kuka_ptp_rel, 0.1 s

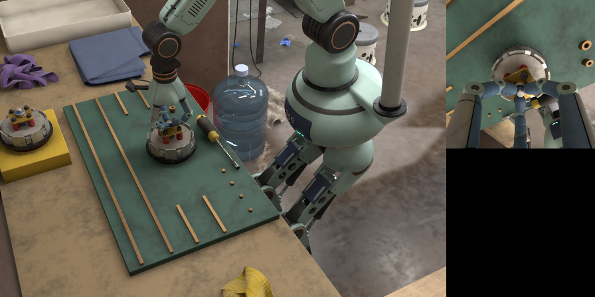R joints -2 21 104 -1 46 154, 462 15 108, 0 0 -100, -88 -48 0, 14, tips 0 -15 132, 14 7 133, -12 7 133. Torso joints 228. Base. Camera 785 989 940, -33 -67 -67, -90 44 0

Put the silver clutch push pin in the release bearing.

GRIP(16.4)
